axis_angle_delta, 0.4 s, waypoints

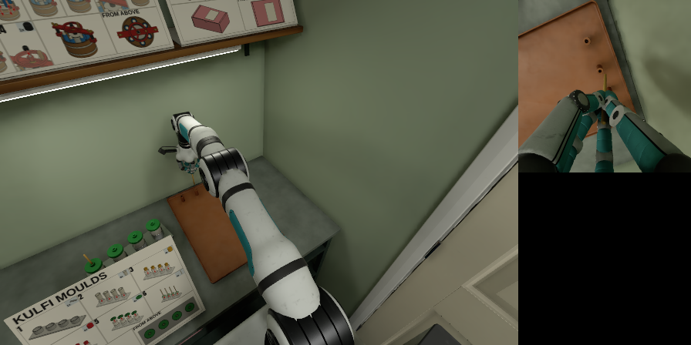R 834 -74 176, 13 3 -99, 23 -97 0, 2, tips 0 -7 147, 6 -1 150, 4 8 148, -7 8 149, -9 -2 151. Base. Camera 12 139 912, 59 -42 -69, -57 -82 0

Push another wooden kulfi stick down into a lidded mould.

position: -0.3 0.9 0.5; rotation: 0.01 0.15 0.99 0.3; gripper: 0.0; thumb: 0.0 0.5 -0.3; index: -1.0 0.3 -0.5; middle: -0.6 -0.8 -0.5; ring: 0.5 -0.7 -0.4; little: 1.4 0.3 -0.7
base: 0.0 0.0 0.0
